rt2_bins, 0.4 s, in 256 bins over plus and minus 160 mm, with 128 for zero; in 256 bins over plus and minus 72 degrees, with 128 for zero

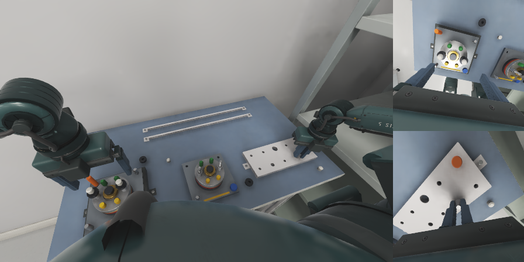R 294 -501 35, 0 0 -100, -51 -86 0, 12. L 330 134 189, 0 -1 -100, -1 -100 1, 107. Base. Camera 104 -25 531, 64 -21 -74, -32 -95 0

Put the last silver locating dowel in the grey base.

0 137 154 171 128 128 134 255 128 128 128 128 128 128 7 128 128 128
